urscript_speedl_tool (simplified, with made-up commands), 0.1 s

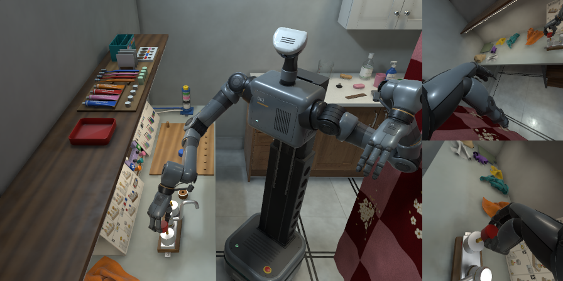R -190 1006 797, 0 100 0, -53 0 -85, 32, tips 17 24 123, 26 74 125, 6 71 124, -14 43 56. L 486 613 724, 0 100 0, 69 0 72, 96, tips 17 13 122, 29 -106 123, 6 -107 125, -18 -107 121. Base. Camera 1158, 0 60 80, 100 0 0

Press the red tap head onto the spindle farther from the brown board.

right: speedl(in_tool([0.017, -0.025, 0.011, -0.05, 0.03, 0.00]), a=5)
right: rq_move(209)
right: set_thumb([0.000, 0.000, 0.000])
right: set_index([0.000, 0.000, 0.000])
right: set_middle([0.000, 0.000, 0.000])
right: set_ring([0.000, 0.000, 0.000])
left: speedl(in_tool([0.000, 0.000, 0.000, 0.00, 0.00, 0.00]), a=5)
left: rq_move(0)
left: set_thumb([0.000, 0.000, 0.000])
left: set_index([0.000, 0.000, 0.000])
left: set_middle([0.000, 0.000, 0.000])
left: set_ring([0.000, 0.000, 0.000])
set_base([0.000, 0.000, 0.00])
